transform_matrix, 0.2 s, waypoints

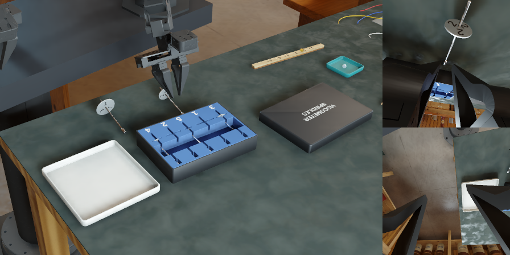R 406 -251 234, -2 -5 -100, 3 100 -5, 66. L 483 152 50, 41 -8 -91, 19 98 0, 19. Camera 1256 -595 744, -56 58 -60, 70 71 3
right matrix: -0.999 0.033 -0.023 0.406 0.035 0.998 -0.052 -0.251 0.021 -0.053 -0.998 0.234; gripper: 0.066
left matrix: -0.891 0.189 0.413 0.483 0.171 0.982 -0.079 0.152 -0.420 0.000 -0.907 0.050; gripper: 0.019

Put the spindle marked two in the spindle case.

right matrix: -0.999 0.034 -0.023 0.406 0.035 0.998 -0.051 -0.250 0.021 -0.052 -0.998 0.234
left matrix: -0.891 0.189 0.413 0.481 0.172 0.982 -0.079 0.153 -0.420 0.000 -0.907 0.044
